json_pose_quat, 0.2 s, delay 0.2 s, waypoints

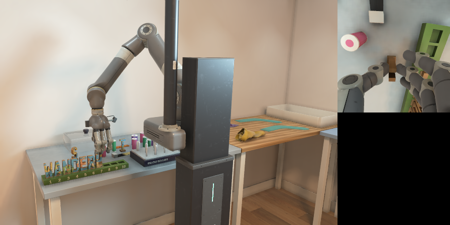R 335 319 75, -9 -1 -100, -99 -9 9, 10, tips 0 -20 176, 30 26 178, 0 13 179, -30 26 178. Base. Camera -1005 748 555, 83 -52 -21, -52 -85 2
{"arm": {"position": [0.335, 0.319, 0.075], "rotation": [0.033, 0.739, -0.672, -0.030], "gripper": 0.010, "thumb": [0.000, -0.020, 0.176], "index": [0.030, 0.026, 0.178], "middle": [0.000, 0.013, 0.179], "ring": [-0.030, 0.026, 0.178]}, "base": [0.000, 0.000, 0.000]}

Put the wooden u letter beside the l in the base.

{"arm": {"position": [0.334, 0.319, 0.084], "rotation": [0.033, 0.742, -0.669, -0.030], "gripper": 0.000, "thumb": [0.000, -0.013, 0.175], "middle": [0.000, 0.004, 0.176]}}
